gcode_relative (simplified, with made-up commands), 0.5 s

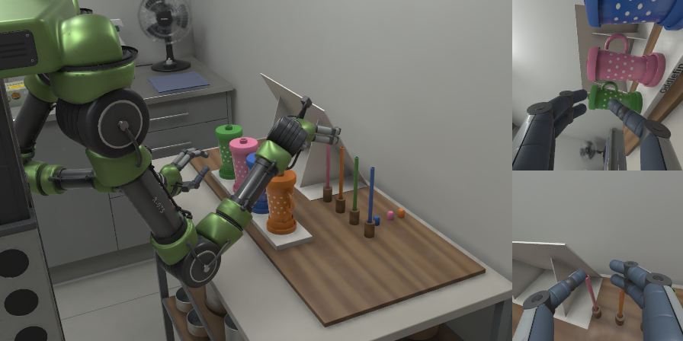R 672 54 1141, 90 30 -31, 30 -95 -3, 33, tips 0 -25 145, 12 25 146, -12 25 146. L 386 235 1041, 93 34 13, 13 4 -99, 29, tips 0 24 146, 12 -23 147, -12 -23 147. Base. Camera -38 -1155 1698, 35 83 -43, 91 -40 -4

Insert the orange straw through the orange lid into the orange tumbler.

T1 G91 G1 X9.2 Y-16.7 Z-8.2 A0.5 B-3.5 C1.2 S33.6
T1 M100 (thumb) 0.0 -3.1 0.4
T1 M100 (index) 0.0 1.0 1.6
T1 M100 (middle) 0.0 0.0 0.6
T2 G91 G1 X0.1 Y-0.4 Z0.0 A0.0 B0.0 C0.0 S29.6
